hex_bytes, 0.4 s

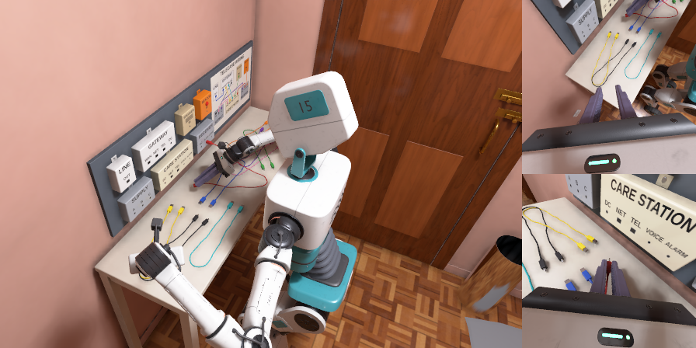R -202 1055 1133, -74 62 -25, -32 1 95, 12. L -232 886 618, -15 81 57, 97 0 26, 31. Base. Camera 1117, 4 66 75, 100 -6 0

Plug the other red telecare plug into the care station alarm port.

8878E366053B805A0EFFF800800800800800800C18800800800
